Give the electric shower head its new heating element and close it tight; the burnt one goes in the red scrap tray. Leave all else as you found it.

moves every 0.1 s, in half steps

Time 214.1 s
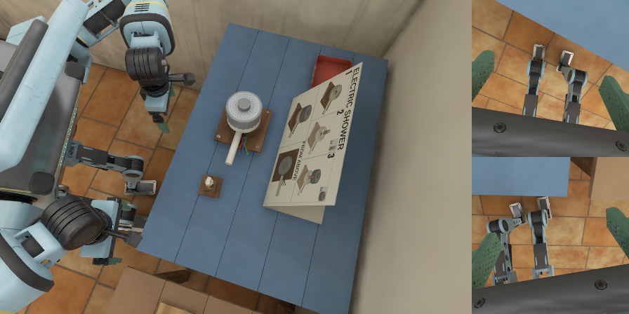C569 R430674270500600500494500400110e376603217 L449680357501600500495500400110e436637432

hold
R500494500 L500494500e504506499
R500482500e506498487 L500482500e510512496
R500466500500500498500e507490483 L500466500500500498500e511506492
R500454498e504478487 L500452498e509496491
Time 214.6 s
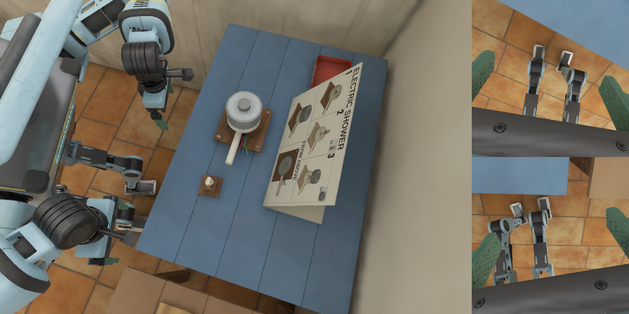C569 R430668270501600500494500400110e376602215 L449674357502600500495500400110e438639431

R498446500e501468492 L498444498e506486489
R498450500e499466496 L498450500e503482491
R500458500e500464498 L500460500e499478494
R500460500500500500500e500462500 L500462500e499478494
R500458500e500460500 L500460500e497476494
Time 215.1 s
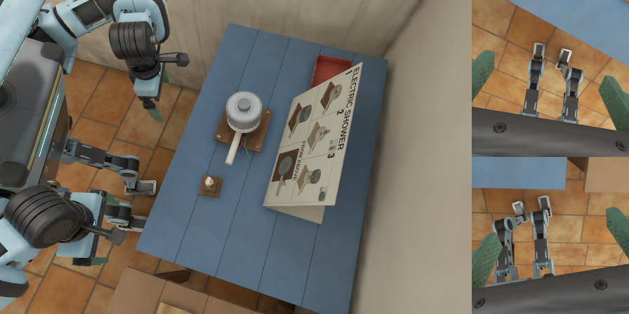C569 R430657270501600500494500400110e376592214 L449662357502600500495500400110e438633429

R500460500e500460500 L500462500e497478492
R502470500e504460501 L502470500e497484492
R502486500500500502500e508468501 Le497498494
R502500500e508488501 L502500500500500502500
hold
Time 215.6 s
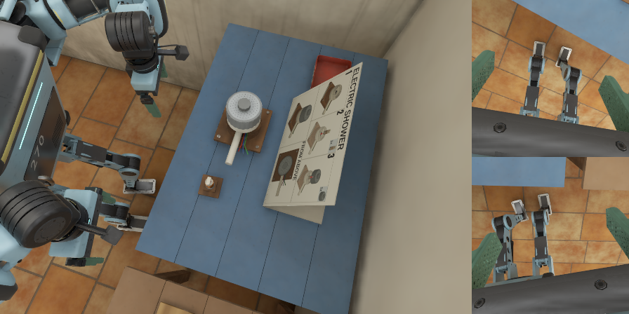C569 R430651270500600500494500400110e377583214 L449657357501600500495500400110e437631428

hold
hold
hold
B501501499
B506505496
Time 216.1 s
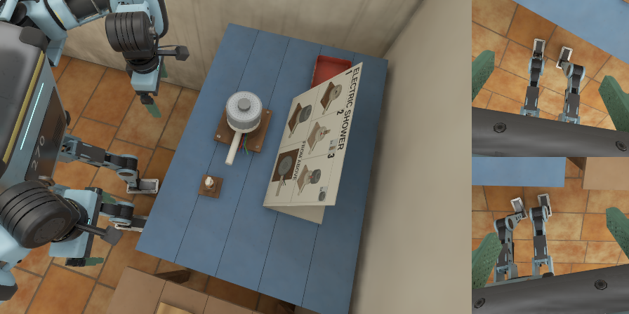C569 R430651270500600500494500400110e377584214 L449656357501600500495500400110e438631427

B514511491
B522517486
R507500505 B529522481
L505502503 B535526477
B540529474
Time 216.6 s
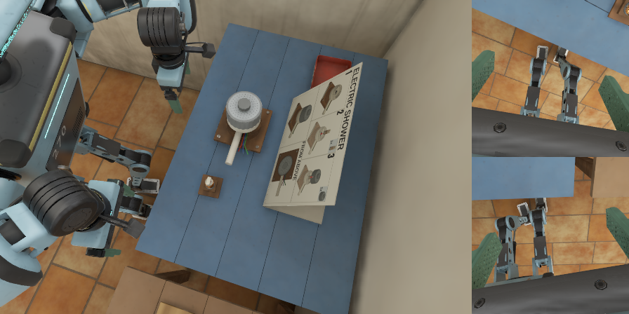C569 R441650274500600500487500401110e384584221 L466656360501600500488500401110e456631431

B543532472
B545534470
B545534470
B545533470
B543532472
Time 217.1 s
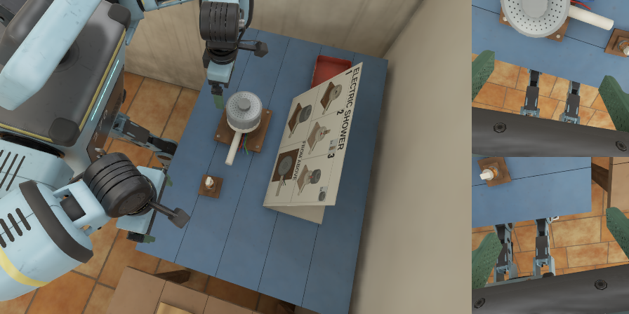C569 R460650280500600500476500403110e396584233 L494656362501600500477500403110e492631434

B539529474
B535526477
B529522481
B523517485
B516512489
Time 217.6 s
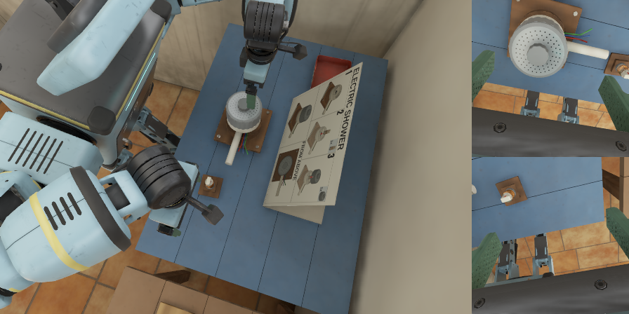C569 R473651283500600500469500405110e407584241 L513656362501600500470500405110e518631433

B508506494
hold
hold
hold
hold
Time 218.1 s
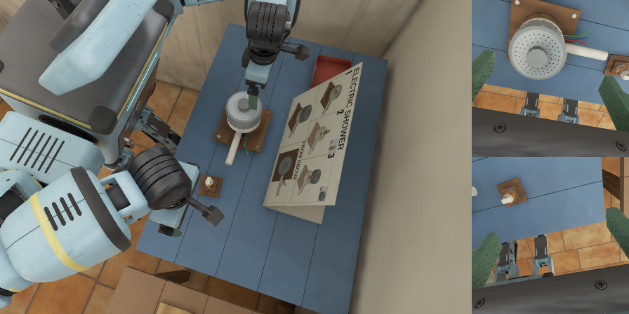C569 R473650282500600500468500405110e408584242 L514656361501600500469500405110e521631433

hold
hold
hold
hold
E510499
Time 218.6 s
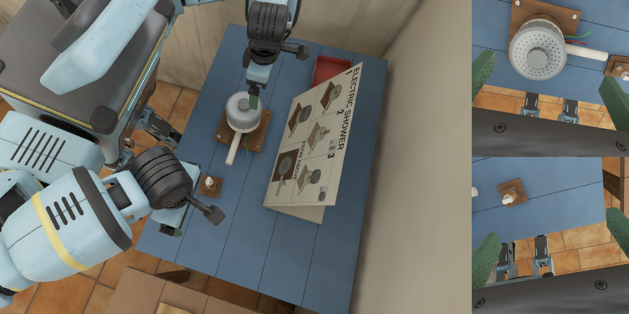C569 R473650282500600500468500405110e408584242 L514656361501600500469500405110e521631433

E535498
E569496
E598495
E611494
E606494
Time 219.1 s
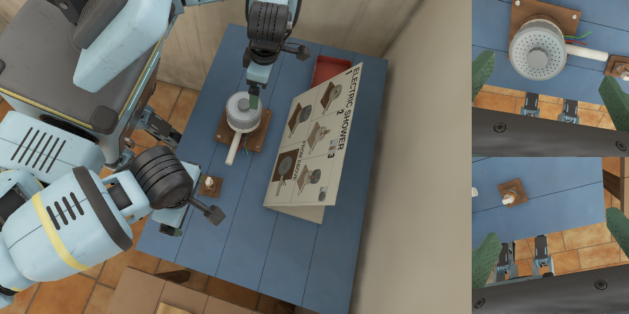C569 R473650282500600500468500405110e408584242 L514656361501600500469500405110e522631433

E581496
hold
hold
hold
hold
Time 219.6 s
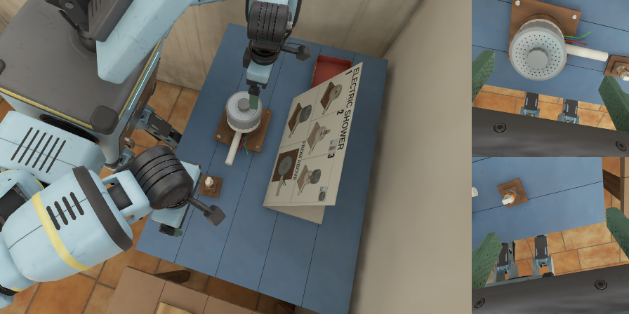C569 R473650282500600500468500405110e408584242 L514656361501600500469500405110e522631433

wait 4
R499500498500502500500
R497498493500504500500
R497496487500508498500
R496496481501514496500
R493496476503518497500
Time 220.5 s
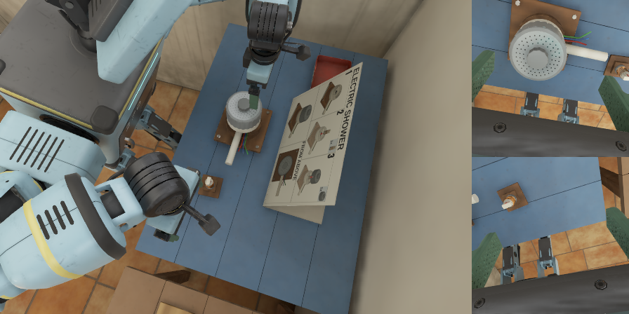C569 R472650279502600501460501408110e405585241 L514656361501600500469500405110e522631433

R490494471503520497500e467508490
R487494468503524497500e463508491
R485494466503528495500e460514489
R484496461505530495500e457522484
R480498461507534496500e455528483
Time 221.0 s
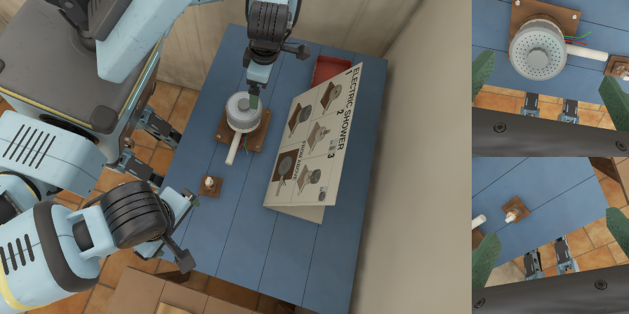C569 R468648270507600504439507421110e395589237 L514656362501600500469500405110e521631433

R480500463509536496500e453532483
R480502463510536494500e453538483
R479506464512536494500e453544481
R478512470515536497500e457550480
R479516475517536498500e462556479
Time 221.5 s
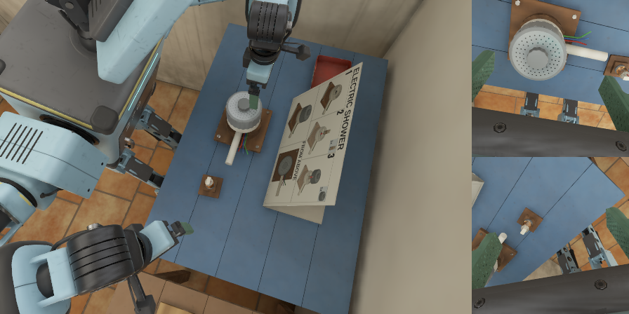C569 R462650260514598513416518449110e382601232 L514656361501600500469500405110e522631433

R482520479519536498500e466562480
R485522486520536501500
R489526493522534501500
R496528501522530501500e488574481
R502530511522526503500e502572482
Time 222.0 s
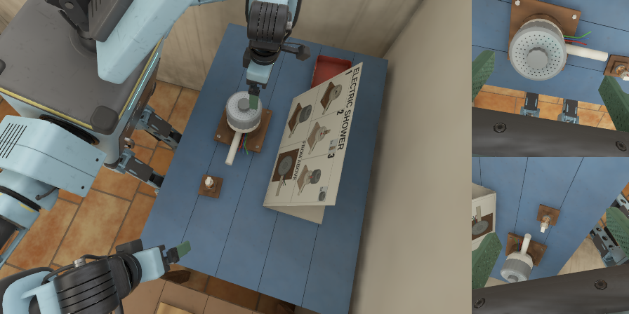C569 R459657258520594527405526482110e375620227 L514656361501600500469500405110e522631433

R506530518523524507500e512570482
R510528527522522509500e522570483
R517526535521518509500e535572483
R521524542519514508500e544570486
R522522548516510510500e554558490
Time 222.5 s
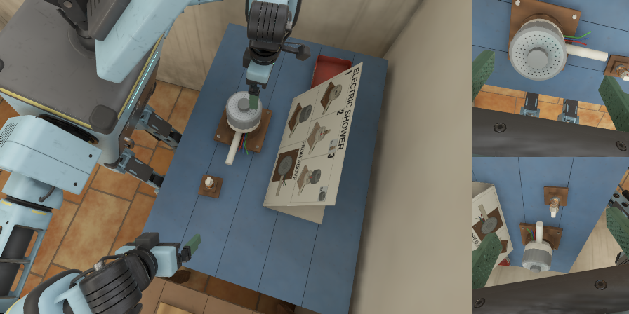C569 R464664267519589542402519504110e382639222 L514656361501600500469500405110e521631433

R524516555512508511500e563546492
R523512559509506512500e571542494
R523510561505504513500e577532497
R521508560501502513500e580520502
R519504560499500512500e579508506
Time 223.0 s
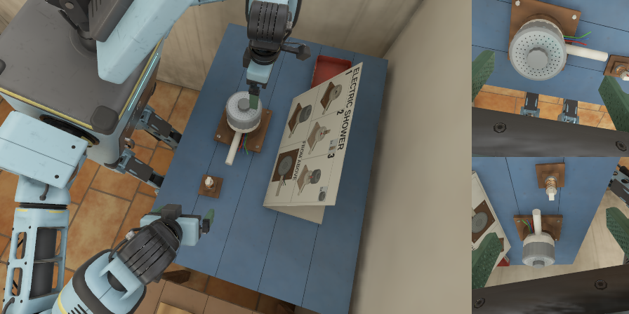C569 R470667284510588546401507509110e402649221 L514656361501600500469500405110e522631433

R515504559495500511500e582500511
R514502557491500510500e578490510
R510502554488500509500e577482514
R507500549486500509500e574476517
R505500542484500507500e565470519
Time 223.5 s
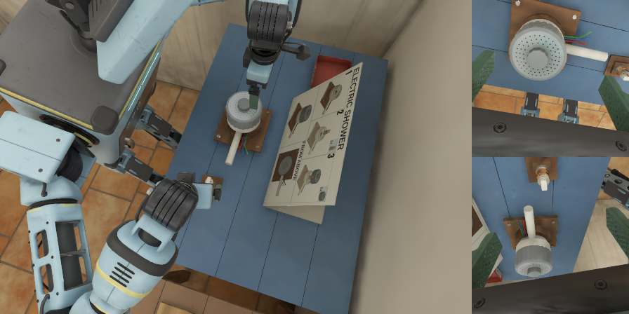C569 R473668298501593537400497509110e424646224 L514656361501600500469500405110e522631433

R504502538480502506500e563466521
R503502531481502504500e556460523
R502504527481504504500e548462521
R501502523479504501500e546462523
R500502518480504499500e540462524
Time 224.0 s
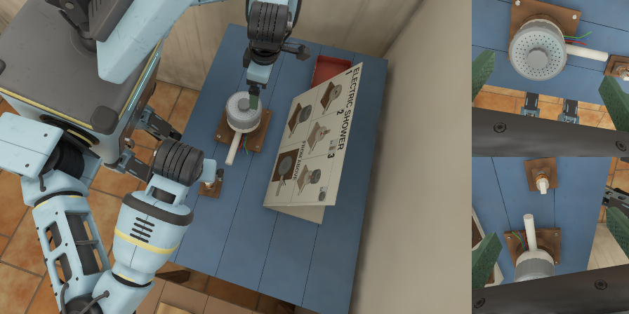C569 R474669306498598518401496513110e439636230 L514656361501600500469500405110e522631433

R501502515482504500500e532466520
R500502508484504500500e526466520
R501502506486504499500e521470517
R501500506488502497500
R501500504488502497500e515478514
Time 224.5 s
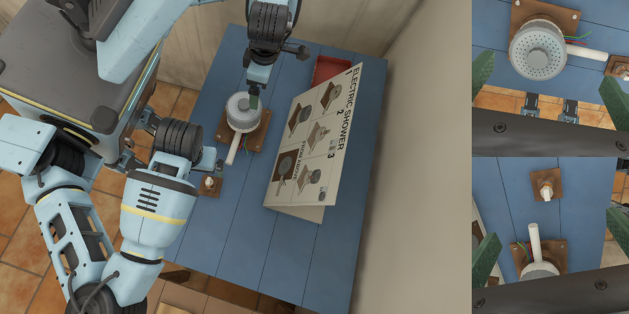C569 R474669309500600504401499516110e446628235 L514656361501600500469500405110e522631433

R501500502490502500500
R500500500494502501500
R500502500
hold
hold
hold
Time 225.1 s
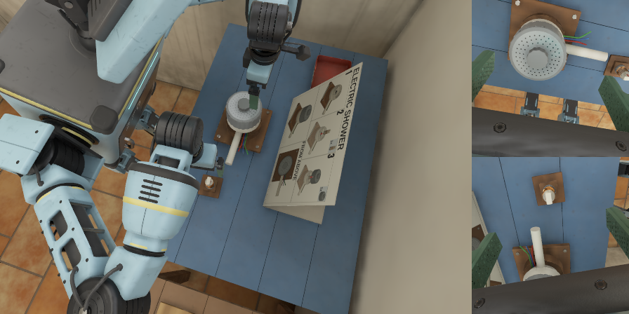C569 R474669309500600500402500517110e448625237 L514656361501600500469500405110e521631433

R500518500500506498477 L498502501500526500500e496478507
R500538500500510498460e499512496 L496504501500554500494e491458521
R500550500500514500460 L493504503498576500500e487444522
R500554500500516500460 L493506504498592500494e489462520
R500548500500512500466 L493506503500598502500
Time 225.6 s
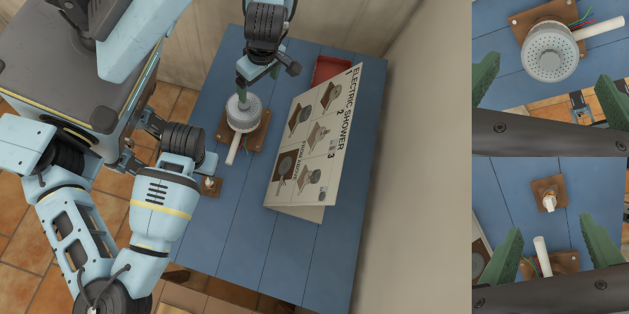C569 R474681309500600500404500528053e448629237 L513657362501600499419501442100e519622437

R500536500500508500500 L495508503500600502496e501508504
R502518500500506498500 L493508503498602500500e499502504
L493506504498600500496e499502504
R498500500500500500500 L491508504500600500500e499498504
L493508503500602500496e500500502
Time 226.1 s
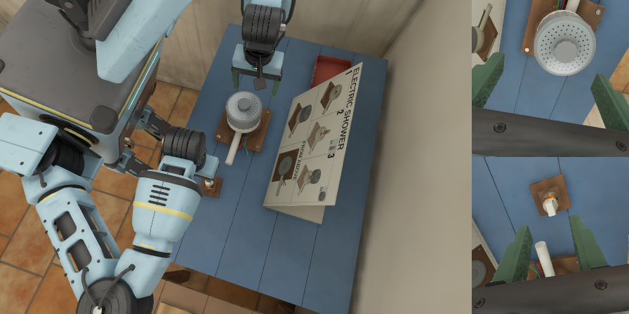C569 R474685309500600500405500531040e448632236 L511660363500600500405500533088e519623438

L493508503500602500500e502510500
L493508503498602500496e504520501
L491508504498602500500e500502502
L493506504500600500496e499496506
L493506503500600500500
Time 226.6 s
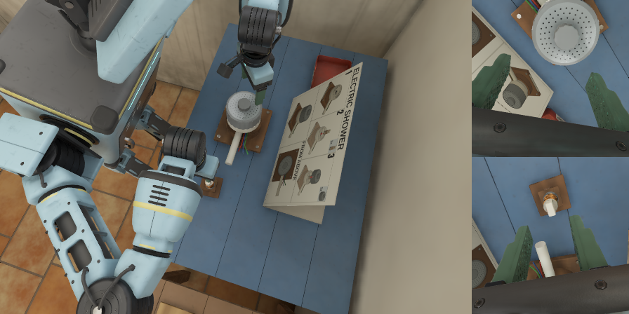C569 R474684309501600500405501531040e448632236 L509661364500600500473500596080e520624439

L493510503498602500496
L493508503498600500500e500502502
L493506504498600500496e496486507
L493506504498602500500
L493508504500602500496
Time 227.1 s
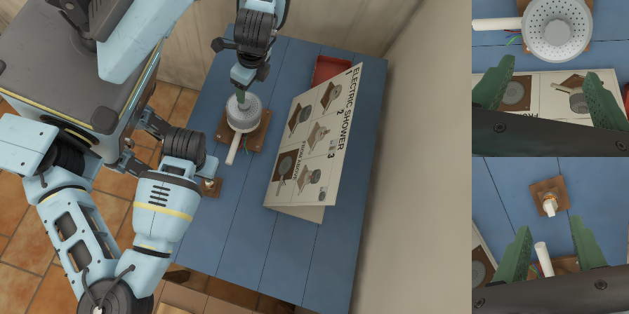C569 R474684309500600500405500531040e448632236 L507664365500600500563500578068e520626439

L493508503500602500500e503516497
L493514503498598500497e501516502
L493534503498588500500
L495556503498572500500
L498558501500542500500
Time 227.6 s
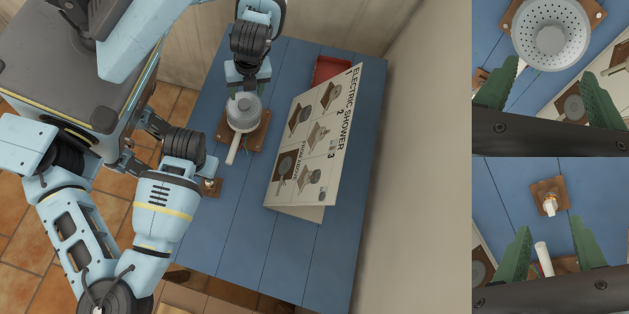C569 R474684309500600500405500531040e448632236 L506673366500600500600500510065e521634439

L498550501500518500500
L498528500
R500500500
L500502500
hold
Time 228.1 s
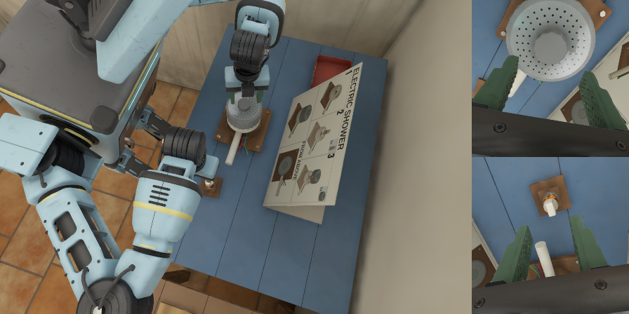C569 R474684309500600500405500531040e448632236 L505678366500600500600500506065e521638440

L500504502500502500500
L498524510500512500500
L494546517500520500500
L494552515500518500500
L498544510500510500500e496518509
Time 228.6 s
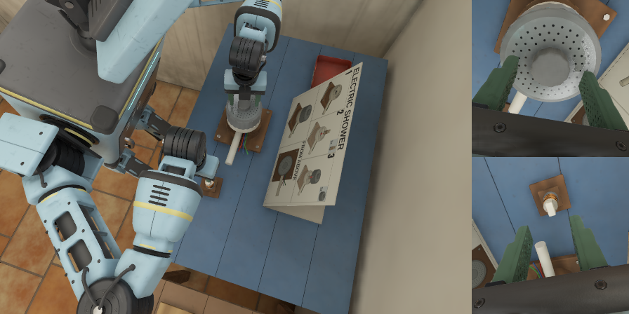C569 R474684309500600500405500531040e448632236 L505688368500600500600500494065e520643443

L499526504500504500500
hold
hold
L500500500500500500460
L500500500500500500460
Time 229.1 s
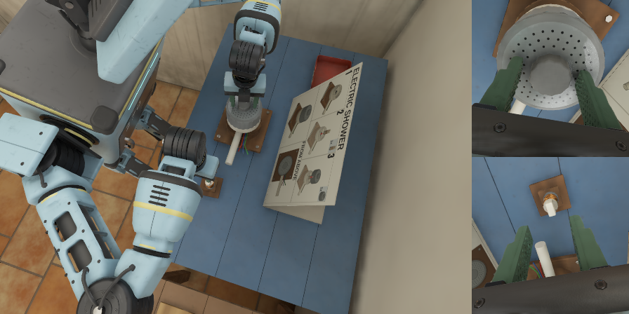C569 R474684309500600500405500531040e448632236 L505690369500600500600500493049e520644444

L500500500500500500460
L500500500500500500460
L500500500500500500490
L500500500500500500490
L500500500500500500490
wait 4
L500500500500486500500
L500500500500468500500
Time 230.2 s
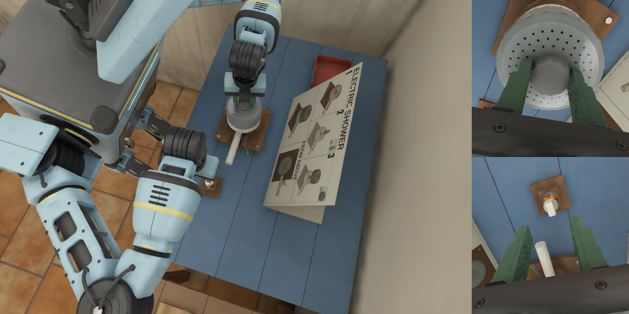C569 R474684309500600500405500531040e448632236 L505690369500600500600500499038e520644444

L500500500500444500500
L500500500502428500500
L500500500502410500500
L500500500502396500500e500494500
L502500500502390500500
